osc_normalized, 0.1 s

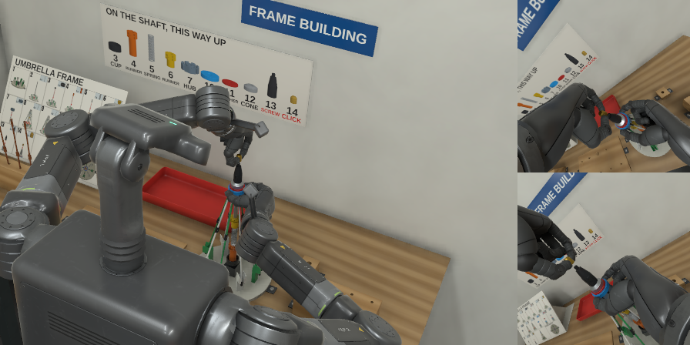R 547 73 280, 41 88 -26, 91 -42 0, 22, tips 15 21 124, 15 72 125, 6 46 63, -10 43 56, -22 42 51. L 551 81 356, 1 3 -100, -100 0 -1, 1, tips 18 -35 106, 18 -58 108, 6 -45 63, -10 -43 56, -22 -42 50. Base. Camera -572 -457 1247, 74 32 -59, 44 -90 6

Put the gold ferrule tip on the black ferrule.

[0.000, 0.000, 0.000, 0.000, 0.000, 0.000, 0.85, 0.000, 0.000, 0.000, 0.000, 0.000, 0.000, 0.000, 0.000, 0.000, 0.000, 0.000, 0.000, 0.000, 0.000, 0.000, 0.003, 0.000, -0.002, 0.020, -0.018, -0.007, 1.00, 0.000, 0.000, 0.000, 0.000, 0.000, 0.000, 0.000, 0.000, 0.000, 0.000, 0.000, 0.000, 0.000, 0.000, 0.000, 0.000, 0.000, 0.000]
